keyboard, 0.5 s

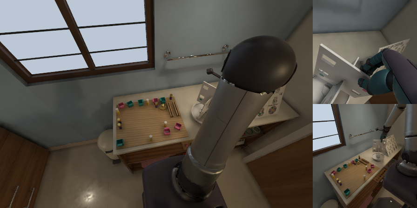R 379 559 524, -1 100 6, 67 -4 74, 0, tips 15 39 124, 24 54 126, 6 53 124, -10 43 56, -22 42 51. Base. Head -11 52. Camera 852, 0 79 61, 100 0 0

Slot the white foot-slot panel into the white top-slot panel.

> d1 f12 s1
